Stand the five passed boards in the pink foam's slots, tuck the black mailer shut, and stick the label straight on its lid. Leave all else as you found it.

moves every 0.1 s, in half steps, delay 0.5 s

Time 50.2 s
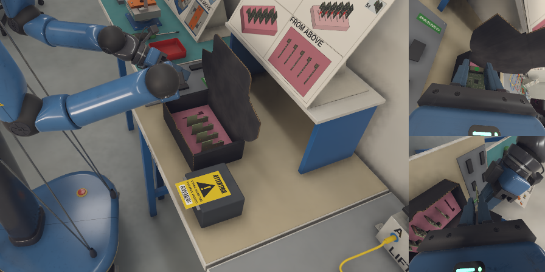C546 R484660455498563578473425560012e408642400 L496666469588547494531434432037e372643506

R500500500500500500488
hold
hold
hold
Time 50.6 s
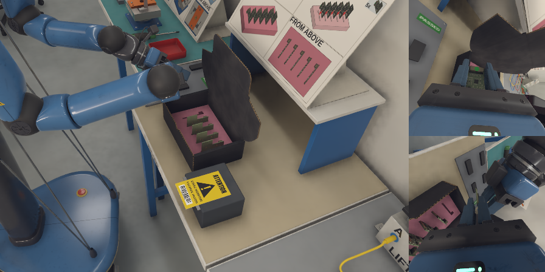C546 R484662459498563578473425560012e407642400 L496665469588547494531434432037e372643506

L500498500499500498515
hold
hold
hold
hold
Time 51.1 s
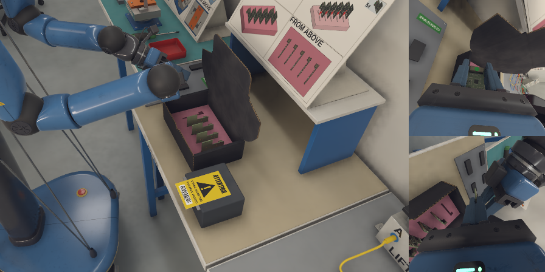C546 R484662459498563578473425560003e407642400 L496666469588548494531434432037e372643506

hold
L498498501
R500500500 L494492505
R501502497 L490486512500500500472
R503504496497500499500 L487480520497498504500
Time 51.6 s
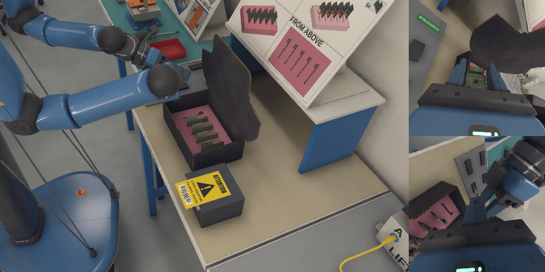C546 R484663459498563578473425560003e407642400 L496665469588547494531433432052e372643506

R504504496494500496500 L488476526493496508500
R506504495486500494500 L493482526487492513500
R511504495478500491500 L496490522480488519500
R515504495474500488500 L498496519477486521500
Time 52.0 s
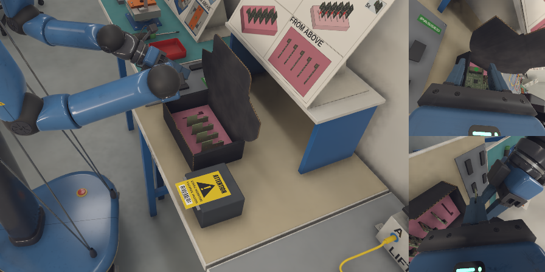C546 R484663458498563578474425560003e407642400 L495664470588547494531433432052e370643507

R515504495471500487500 L498498519477484521500
R514504493469502487500 L498498519478486522500
R514502493468502485500 L500498518478486522500
R516500492468500485500 L500498518477486521500
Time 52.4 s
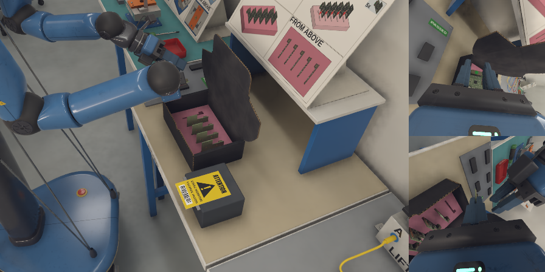C546 R485664457501571571470433568003e408642401 L493660475583555493541430441024e370643506

R516500492467500487500 L498498519478486522500
R515500495469500487500 L498498519478484522500
R517500494469500487500 L499498516478484522500
R516500492469502487500 L499498516478486522500
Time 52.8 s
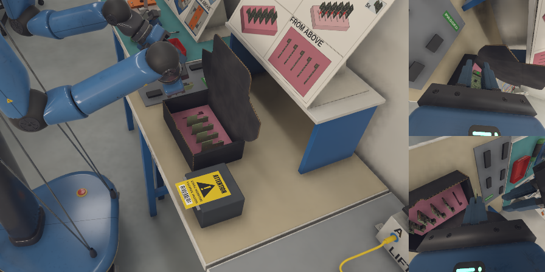C546 R489665456510585552465454581003e410641403 L492660480574567491558430459024e375643505

R514504493471502487500 L499498516478486522500
R510518493478500491500 L499498516478486522500
R508532494483500493500 L501496515477486521500
R506544495 L506496513477486521500
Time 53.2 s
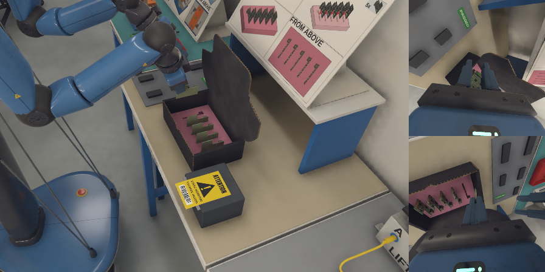C546 R493665454520593530461479590003e413640407 L492660484563576486573435479024e381643504

R503550496 L512496510476486523500
R500542496 L519496506476486523500
R499528498 L522496504478484522500
R500514500 L522496504478484522500
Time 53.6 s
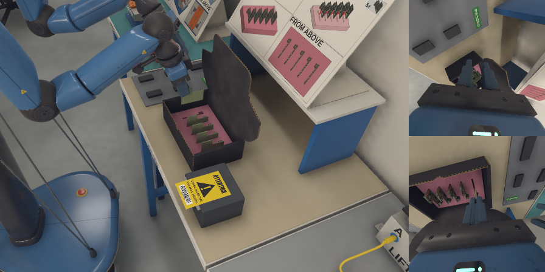C546 R495669453527595513461499592003e413640409 L492659487552583478584447499024e388642504

L522496504478486522500
L522494504477486521500
L522494504477486521500
L522494504479486520500
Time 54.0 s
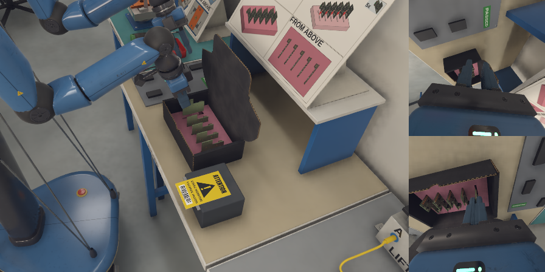C546 R496678452527595512461499592003e411641408 L496658489540586468592464517024e399640505

L520494504480488519500
L515496504485490514500
L510498502489494510500
hold
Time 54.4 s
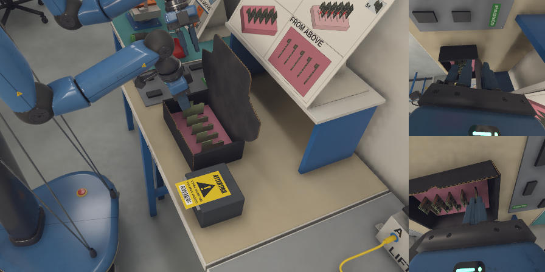C546 R496679452527595512461499592003e411641408 L501657490530585456593484533024e409637508

hold
hold
hold
hold
